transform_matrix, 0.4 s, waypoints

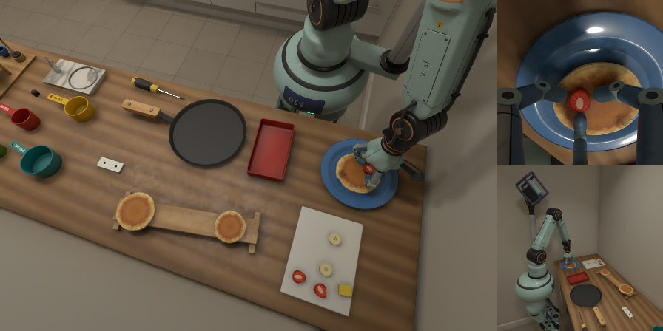R 249 273 20, 0 0 -100, 64 -77 0, 38, tips 0 -28 132, 23 13 133, -23 13 132. Base. Camera 656 128 723, -33 -22 -92, -48 88 -4
matrix: 0.771 0.637 -0.003 0.249 0.637 -0.771 0.002 0.273 -0.001 -0.003 -1.000 0.020; gripper: 0.038; thumb: 0.000 -0.028 0.132; index: 0.023 0.013 0.133; middle: -0.023 0.013 0.132
base: 0.000 0.000 0.000

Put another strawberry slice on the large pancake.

matrix: 0.759 0.651 -0.002 0.264 0.651 -0.759 0.003 0.271 0.000 -0.003 -1.000 0.053; gripper: 0.044; thumb: 0.000 -0.030 0.132; index: 0.026 0.015 0.133; middle: -0.026 0.015 0.132
